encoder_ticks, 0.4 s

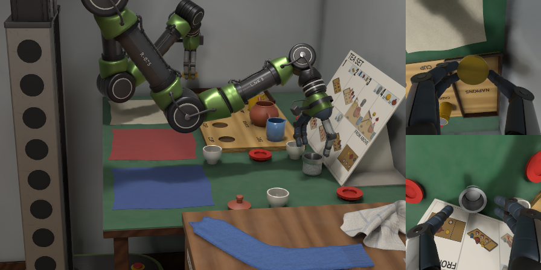R joints -7 26 91 -37 -97 -124, 635 -220 83, 0 0 -100, -50 87 0, 75, tips 0 -46 145, 12 45 147, -12 46 147. L joints 26 -4 138 -32 -105 -143, 350 414 112, 0 -1 -100, 18 98 -1, 47, tips 0 32 145, 12 -33 146, -12 -31 146. Torso joints 521. Base. Camera 159 -1870 763, 10 93 -36, 100 -10 2
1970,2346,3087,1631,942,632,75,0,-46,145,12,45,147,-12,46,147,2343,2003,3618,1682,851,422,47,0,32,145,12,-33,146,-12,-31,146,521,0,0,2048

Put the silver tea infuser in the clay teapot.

1971,2326,3056,1635,984,663,73,0,-46,145,12,44,147,-12,45,147,2343,2003,3617,1682,851,422,32,0,19,142,12,-20,144,-12,-21,145,521,0,0,2048
